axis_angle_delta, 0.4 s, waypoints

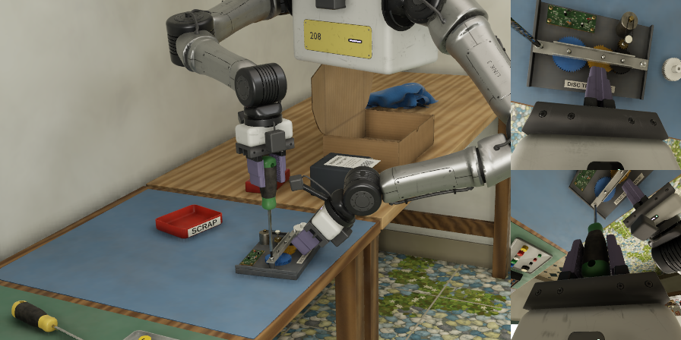R 481 196 198, 1 5 -100, -99 16 0, 33. L 395 192 34, 34 -62 -70, -88 -48 0, 0. Base. Camera 1454 1329 707, -61 -73 -31, -76 65 -5

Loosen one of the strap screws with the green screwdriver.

right position: 0.0 -0.1 -0.3; rotation: 0.00 0.00 1.00 52.9; gripper: 0.0
left position: -0.1 0.1 -0.6; rotation: 0.48 0.01 0.88 0.9; gripper: 0.0
base: 0.0 0.0 0.0
